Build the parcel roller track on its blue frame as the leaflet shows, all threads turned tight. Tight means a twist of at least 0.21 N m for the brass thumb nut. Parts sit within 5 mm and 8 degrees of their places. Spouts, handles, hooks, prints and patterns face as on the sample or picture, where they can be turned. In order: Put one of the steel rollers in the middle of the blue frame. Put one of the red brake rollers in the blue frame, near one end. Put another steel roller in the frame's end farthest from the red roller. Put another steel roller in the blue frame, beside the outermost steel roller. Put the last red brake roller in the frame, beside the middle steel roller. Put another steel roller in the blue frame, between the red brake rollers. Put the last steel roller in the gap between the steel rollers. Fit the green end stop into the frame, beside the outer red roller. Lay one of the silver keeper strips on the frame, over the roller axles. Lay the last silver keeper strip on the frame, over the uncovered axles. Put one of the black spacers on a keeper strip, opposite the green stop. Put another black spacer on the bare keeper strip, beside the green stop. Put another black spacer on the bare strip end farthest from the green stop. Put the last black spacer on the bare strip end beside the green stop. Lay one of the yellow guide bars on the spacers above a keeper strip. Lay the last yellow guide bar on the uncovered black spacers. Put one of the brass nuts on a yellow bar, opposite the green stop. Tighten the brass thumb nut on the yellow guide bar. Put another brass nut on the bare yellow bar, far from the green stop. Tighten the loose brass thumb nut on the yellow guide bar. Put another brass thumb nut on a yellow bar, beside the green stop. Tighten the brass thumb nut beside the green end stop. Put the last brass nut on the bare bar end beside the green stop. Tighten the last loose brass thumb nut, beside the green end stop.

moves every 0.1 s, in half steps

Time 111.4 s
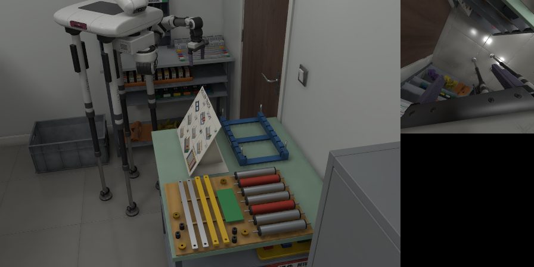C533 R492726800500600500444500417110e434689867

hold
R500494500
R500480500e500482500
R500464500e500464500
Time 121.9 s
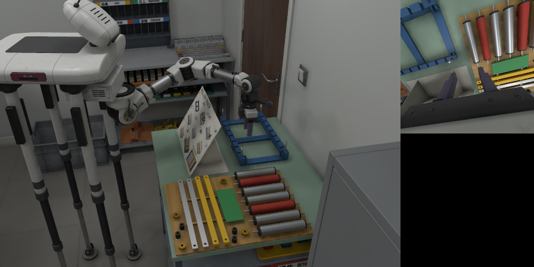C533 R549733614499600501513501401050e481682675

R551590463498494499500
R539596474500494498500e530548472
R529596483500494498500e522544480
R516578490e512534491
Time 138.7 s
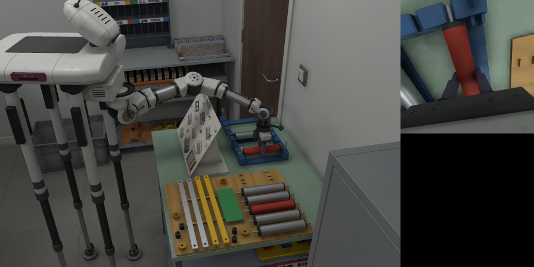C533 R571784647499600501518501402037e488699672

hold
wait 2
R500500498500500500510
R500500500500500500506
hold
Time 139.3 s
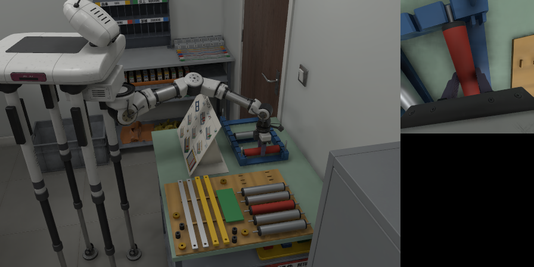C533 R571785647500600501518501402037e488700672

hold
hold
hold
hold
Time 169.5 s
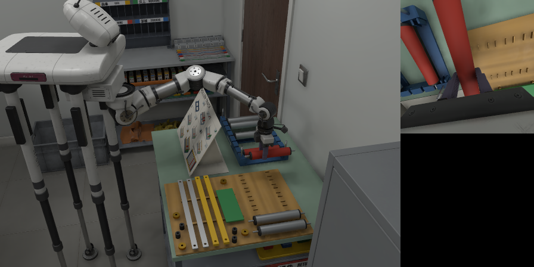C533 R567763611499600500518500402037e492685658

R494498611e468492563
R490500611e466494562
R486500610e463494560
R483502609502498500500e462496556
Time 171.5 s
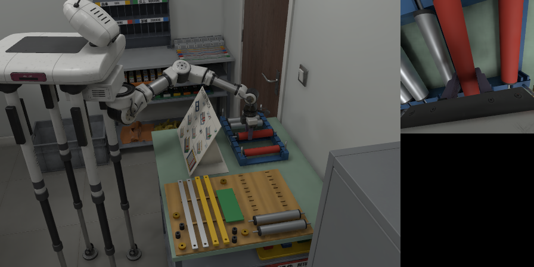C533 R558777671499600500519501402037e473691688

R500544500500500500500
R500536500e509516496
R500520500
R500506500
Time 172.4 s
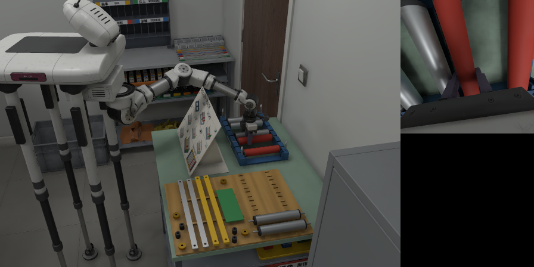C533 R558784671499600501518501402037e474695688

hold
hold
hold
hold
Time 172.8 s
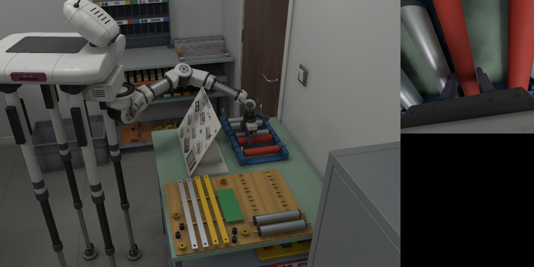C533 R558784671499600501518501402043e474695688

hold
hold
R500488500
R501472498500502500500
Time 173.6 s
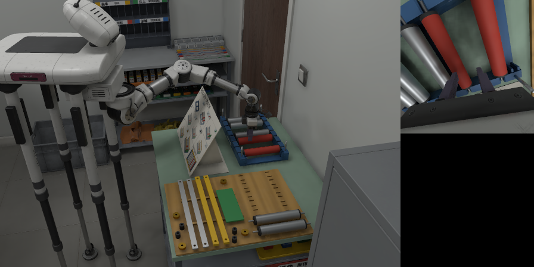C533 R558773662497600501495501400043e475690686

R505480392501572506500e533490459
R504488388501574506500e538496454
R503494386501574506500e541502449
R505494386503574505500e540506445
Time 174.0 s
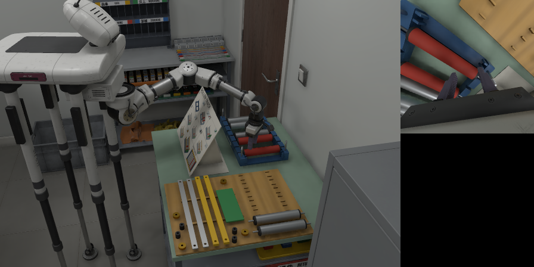C533 R559770639494600505445501416048e482688677

R506496388503576505500e541504439
R506498388503576505500
R506498389505574503500
R506500388505574503500e536508428
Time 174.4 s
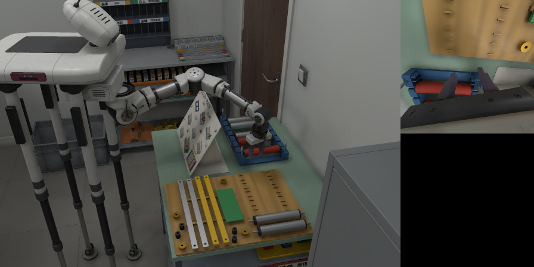C533 R560770615495599511410500457048e491690664

R508500387506574501500e533506424
R508500387506574501500e530506421
R508500387506574501500e526508420
R508502387506574499500e522510421
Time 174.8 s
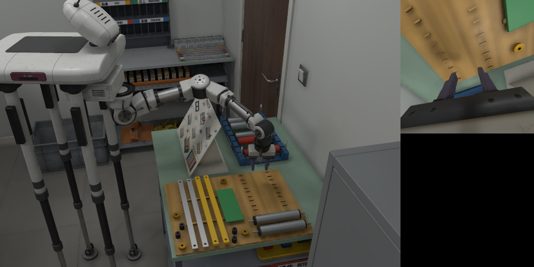C533 R561770592501599517400500509048e497692647

R509504385504574499500e518512420
R509502385503574497500e514510421
R510504387505576497500e509512420
R509506385505576497500e507516416
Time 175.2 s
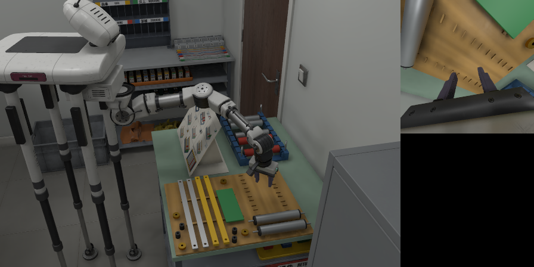C533 R563770571511598517415500553048e500694630

R509508385503574495500e505518419
R509512385503574495500e500522422
R510518389502574493500e497526427
R507524393502570493500e493528430
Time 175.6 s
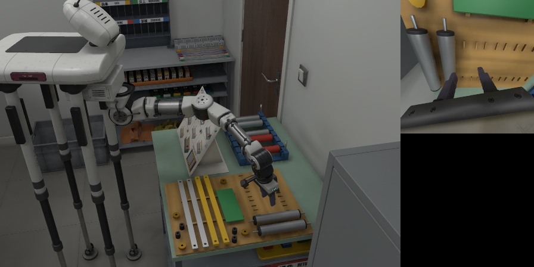C533 R565773544522597510460500592048e500699613

R505526419501556496500e493524446
R504524448499538496500
R505512478500520498500
R501504494
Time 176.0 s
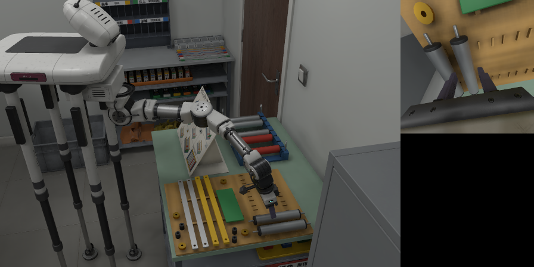C533 R565777535526596505483499599048e499703605

hold
hold
R500510500
R500524500
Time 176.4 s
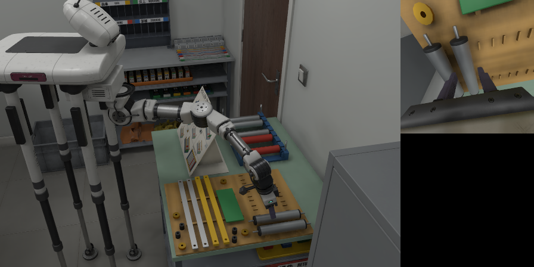C533 R565779535526596505483499599048e499703605

R500540500
R500546500500498500500
R498540500
R498526500
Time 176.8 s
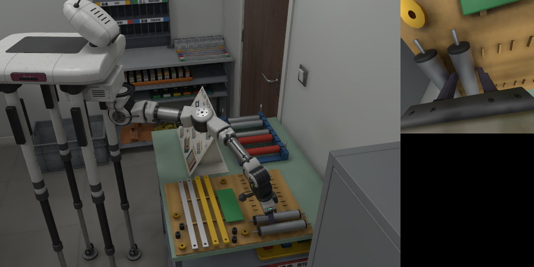C533 R565787535526597505482499598048e499708604

R500512502
hold
hold
R500500500500500500479
hold
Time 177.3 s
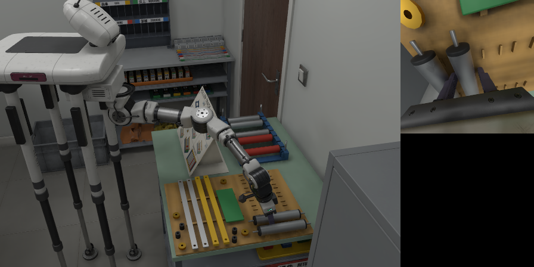C533 R565788535526597505482499598048e499709604

hold
hold
hold
hold
R500486500500500500490
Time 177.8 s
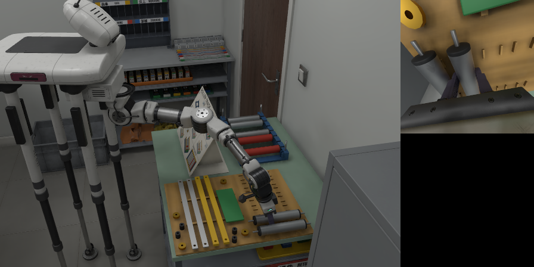C533 R565788535526597505482499598037e499709604

R500470502
R501444504e502460508
R498424511e502448518
R499412529
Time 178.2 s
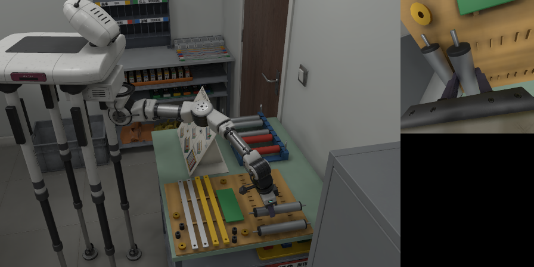C533 R565776536526597505482499598037e499703606

R498418552
R498432579
R496446596e501454597
R498462610e492454605
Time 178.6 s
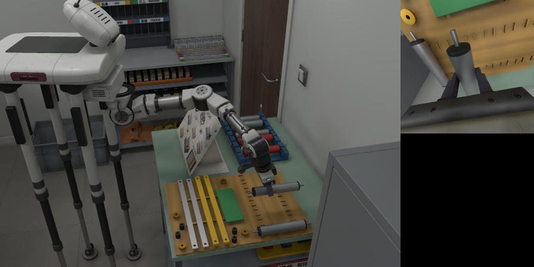C533 R565763553526597505482500598037e500693623

R496472612e488464604
R497480614e483474601
R497484614e478478598
R497488616e473478593
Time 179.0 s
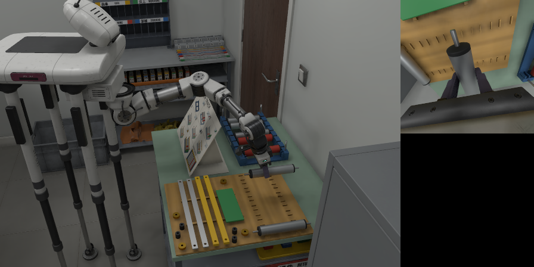C533 R564760573525597505482500598037e497687644

R497490616e468480590
R497494614e465488587
R497496614e462492583
R497498614e459490578
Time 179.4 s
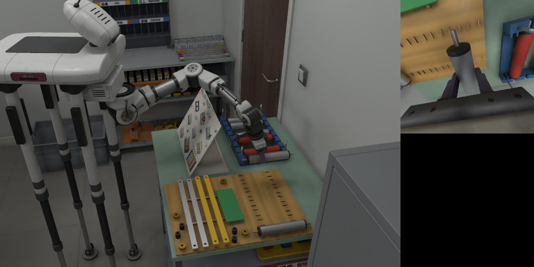C533 R563758600525597505482500598037e490684662

R497498614e458494574
R497500614e457498570
R495504614e454500567
R495508616502498500500e455502560
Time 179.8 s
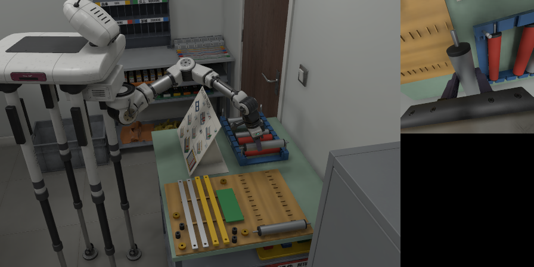C533 R563759624525597505482500598037e481683677

R497510614e454506556
R496516612e459512551
R496524610e458518549
R498538601e467524541
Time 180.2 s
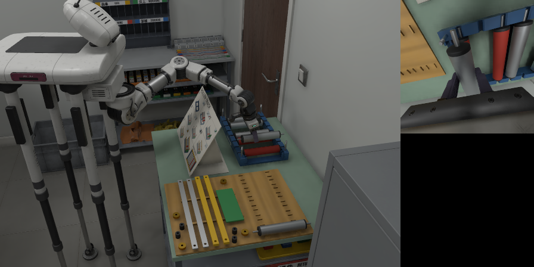C533 R562764647525597506481499598037e472686688

R499550589e473528533
R498548560e483528523
R498538533e493522512
R499520513e499512504
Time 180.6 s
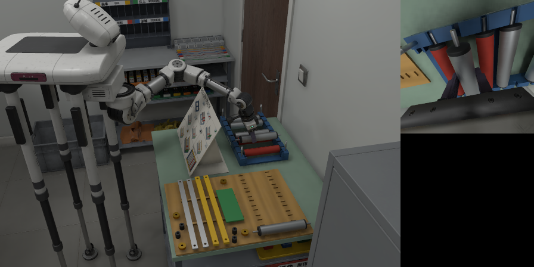C533 R562773658525597506481499598037e468691693

Re499502502
hold
hold
hold
Re505474488
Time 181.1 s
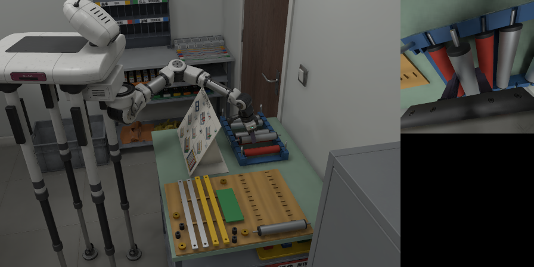C533 R562773659525597506481499598037e468692693

Re509448477
Re510442473
R500498500e509442469
Re509448469
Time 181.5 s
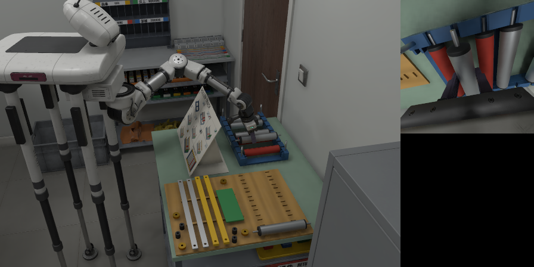C533 R562773658525597506481499598037e470681688

Re507466478
hold
hold
hold
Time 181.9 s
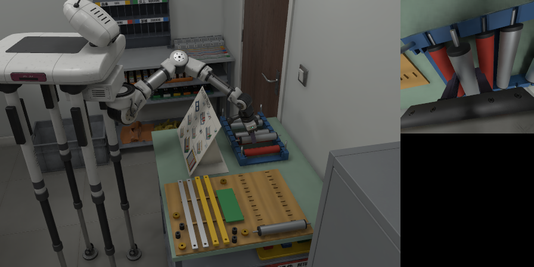C533 R562773659525597506481499598037e471677685

R500514500e500518508
R500530502e502538516
R500544502e503552520
R500544502e502552518
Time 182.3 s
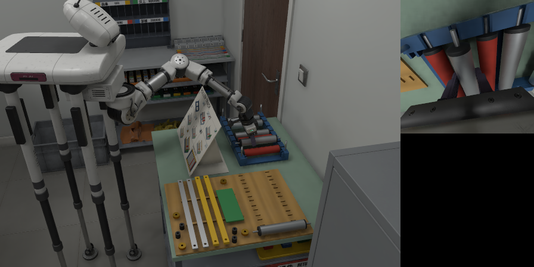C533 R562778659525597506481499598037e471684688

R500534500
R500520500500498498500
R500508500
hold
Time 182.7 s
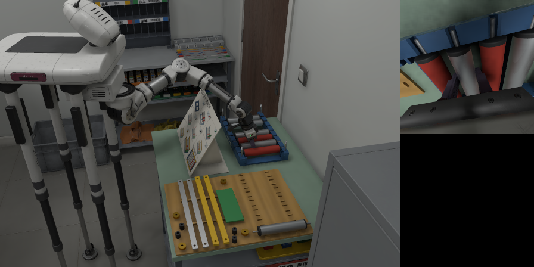C533 R562784659525597506481499598037e472689689

R499498502500500500500
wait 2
R500500500500500500510
R500500500500500500506
hold
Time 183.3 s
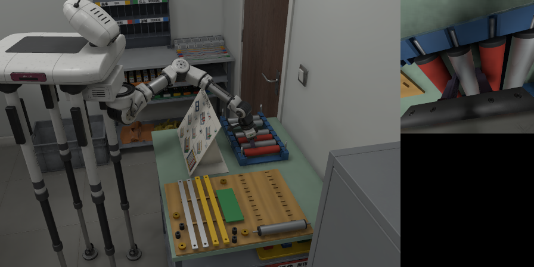C533 R562784659525597505481499598037e472689689

hold
hold
hold
hold
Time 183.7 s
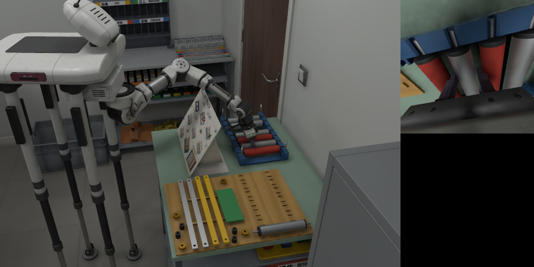C533 R562784659525597505481499598043e471689689

hold
R500488500
R500474500
R500452500
R500438500e489464498
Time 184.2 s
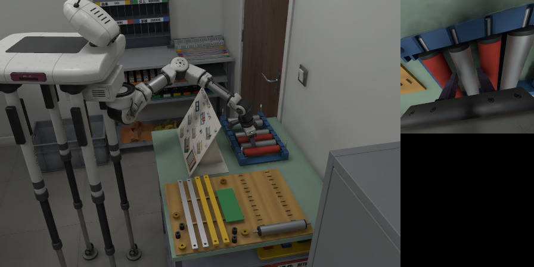C533 R562779659525597505481499598043e470687690

R500440500e489464497
R500454500
R500478500
R500492500
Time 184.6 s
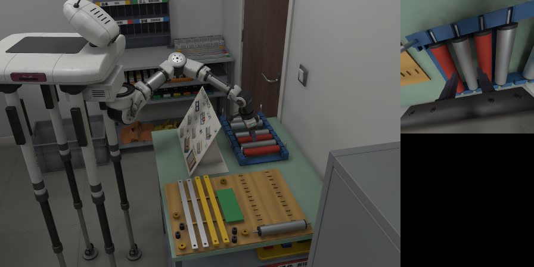C533 R562770659525597505481499598043e468681689

hold
hold
B500499501
B501494505
B503486512
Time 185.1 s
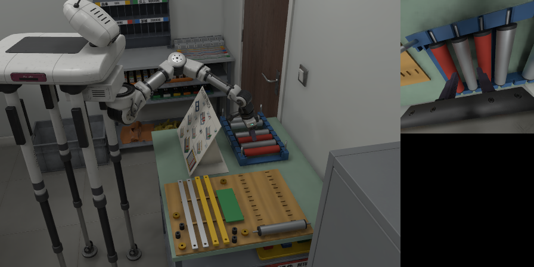C533 R562770659525597505481499598043e468681689

B505478518
B506472523
B507466527
B508462531
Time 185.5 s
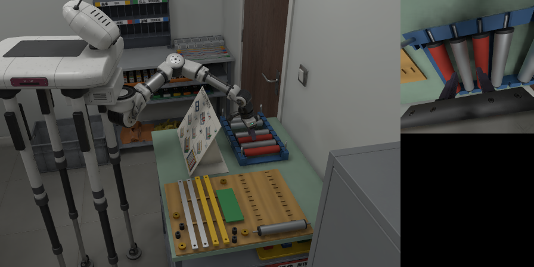C533 R561770661525597507475499597043e466681685

B509460534
B510459534
B510459534
B509461533
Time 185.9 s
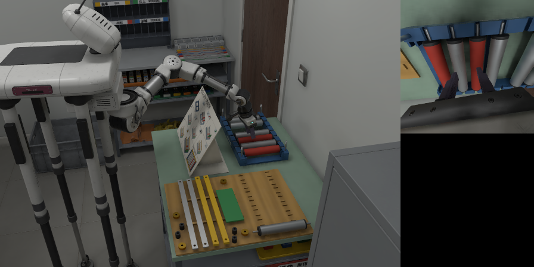C533 R560770664524597509465499594043e463681679

B508464530
B507468526
B506474521
B504481516
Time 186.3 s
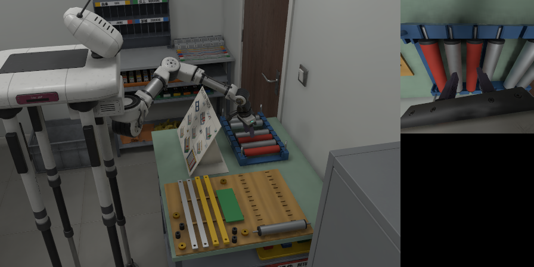C533 R559770667523597511458499591043e461681674

B503488510
hold
hold
hold
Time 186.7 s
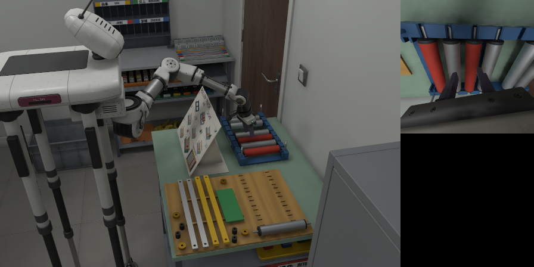C533 R559770667523597512457499590043e460681673

hold
hold
R500500496500498500505
R502500484500490500500e506508500
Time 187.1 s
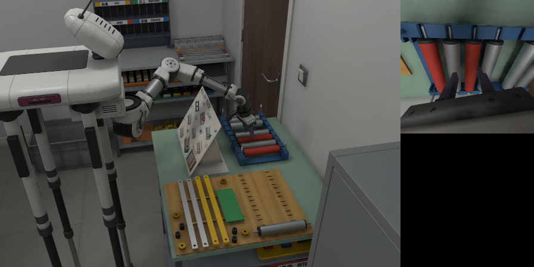C533 R559770667523597512456499590043e460681673

R503500464500480502500e514512496
R508500434498462504500
R510500410498448504500
R510500394496440504500
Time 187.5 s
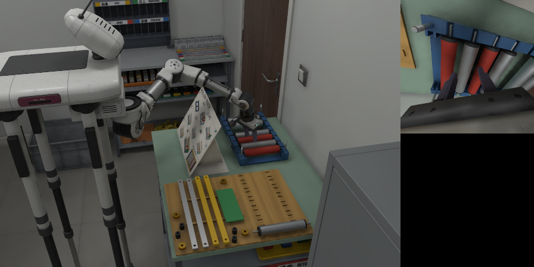C533 R560770655518597516436499577048e467682669

R509500390496438504500e561512463
R511500390496436504500e563514457
R511502390494436502500e565508450
R511502390494436502500e561502443
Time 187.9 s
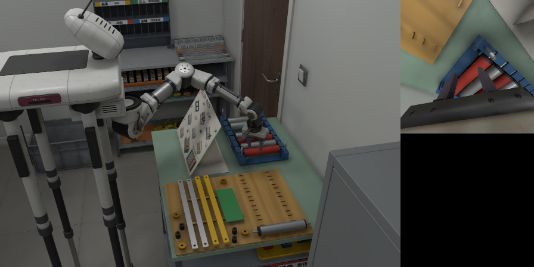C533 R562770635509598519411500546048e480683660

R511500388494438502500e559506441
R511500386494438502500e557508439
R511502386494436500500e555510437
R513502388494436500500e550508435
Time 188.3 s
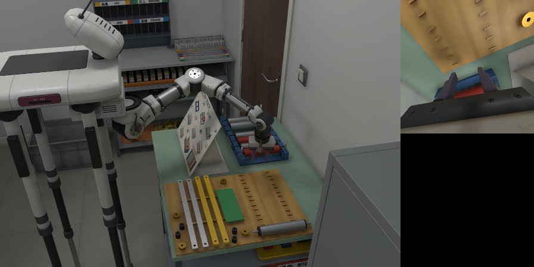C533 R564770609500599516400500497048e492685648

R513502388494436498500
R513502386494438498500
R513502386494438498500e540514433
R513502386494436498500e538512429
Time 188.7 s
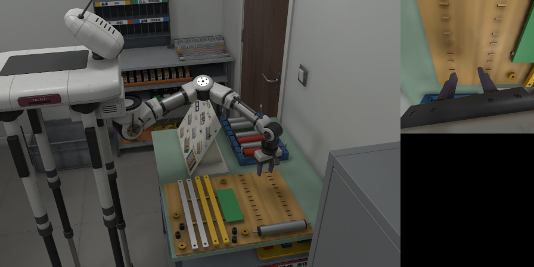C533 R566770585495599511411500454048e501688634

R515502388496436496500e534510427
R515504388496438496500e530512425
R515506388496438496500e526512423
R515506386496436496500e522514420
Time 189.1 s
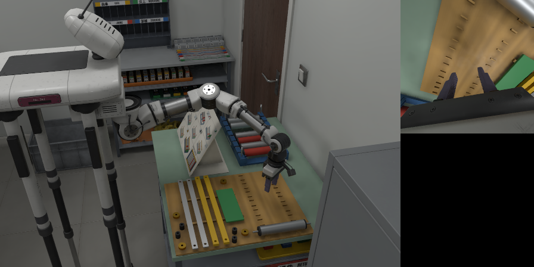C533 R569771562494600505440501420048e507690618

R515506388496436494500e520512418
R515508388498438494500
R515512388498438494500
R515518392498438494500
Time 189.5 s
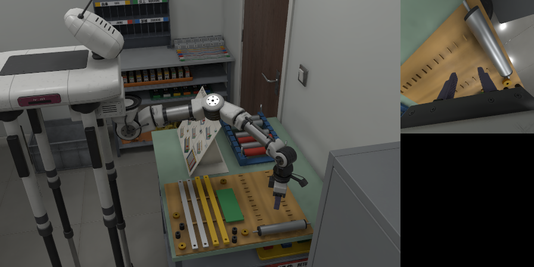C533 R572773539496600501482501402048e511694600

R514520402500440494500e502526408
R512522424500454494500e498520424
R507518450500470496500e495512448
R505512478500484498500e497508476
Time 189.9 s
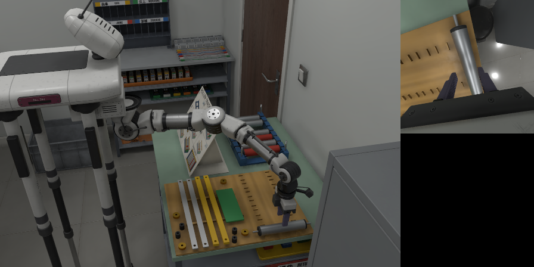C533 R574777523500600501513501401048e511699584

hold
hold
hold
R500510500
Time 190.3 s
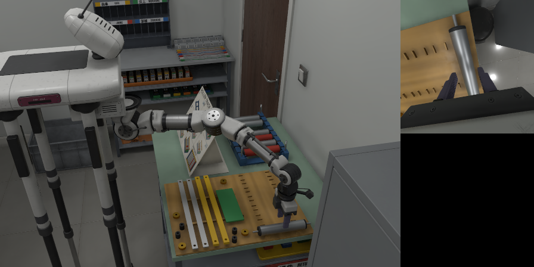C533 R575778522500600501518501402048e511699583

R500524500
R500540500
R502546500
R502540500
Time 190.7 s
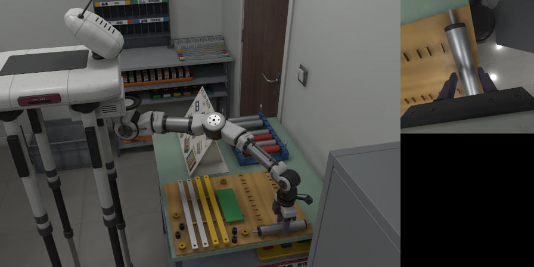C533 R575785522500600501518501402048e511704582

R500526498
hold
R500502500
hold
R500500502500500500479
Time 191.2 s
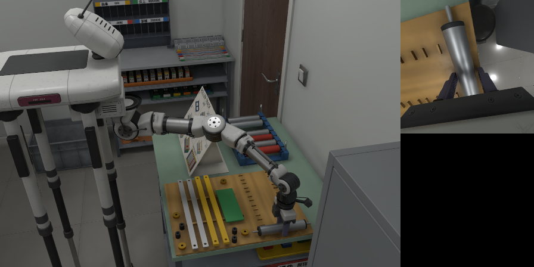C533 R575788521500600501518501402048e511706581

hold
hold
hold
hold
